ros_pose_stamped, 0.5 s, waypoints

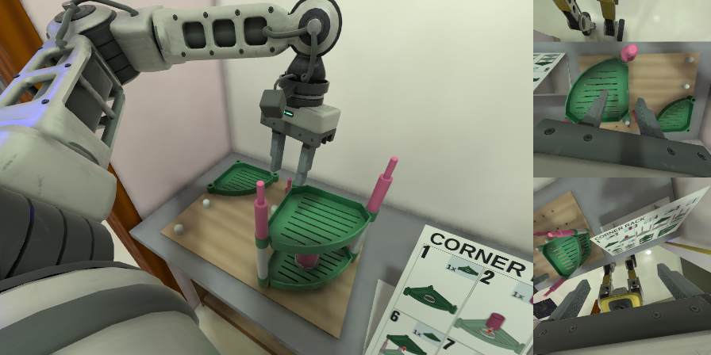R 389 -106 507, 0 0 -100, 0 -100 0, 110. L 362 222 317, -13 1 -99, 8 100 0, 46. Base. Head 40 39. Camera 105 55 552, 59 50 -64, 64 -76 0
right_pose: {position: {x: 0.3892, y: -0.1062, z: 0.5071}, orientation: {x: -1.000, y: 0.000, z: 0.000, w: 0.000}}
right_gripper: {position: 0.1100}
left_pose: {position: {x: 0.3624, y: 0.2221, z: 0.3166}, orientation: {x: -0.038, y: -0.997, z: -0.003, w: 0.066}}
left_gripper: {position: 0.0455}
base: {forward: 0.0000, left: 0.0000, turn_left: 0.000}
head: {pan: 0.700, tilt: 0.688}

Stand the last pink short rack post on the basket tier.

right_pose: {position: {x: 0.3892, y: -0.1063, z: 0.5070}, orientation: {x: -1.000, y: 0.001, z: 0.000, w: 0.000}}
left_pose: {position: {x: 0.4998, y: 0.2607, z: 0.2541}, orientation: {x: -0.038, y: -0.999, z: -0.002, w: 0.026}}
base: {forward: -0.0001, left: 0.0000, turn_left: 0.000}
